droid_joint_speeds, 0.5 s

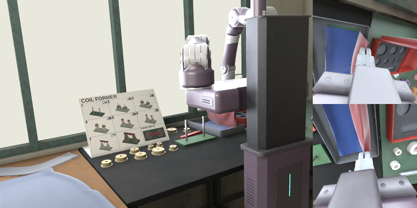R joints 4 19 49 95 -10 16 1, 385 -224 133, 0 -5 -100, 8 -100 5, 2. L joints -35 73 13 36 17 39 30, 560 -212 134, 17 -35 -92, 8 -93 37, 2. Torso joints 788. Base. Camera -832 747 460, 90 -39 -18, -41 -91 -7

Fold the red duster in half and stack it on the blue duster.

[-0.20, 0.03, 0.16, -0.14, -0.32, -0.01, 0.50, 0.99, 0.06, -0.02, 0.07, 0.05, 0.04, -0.03, -0.12, 1.00, 0.000, 0.000, 0.000, 0.000]
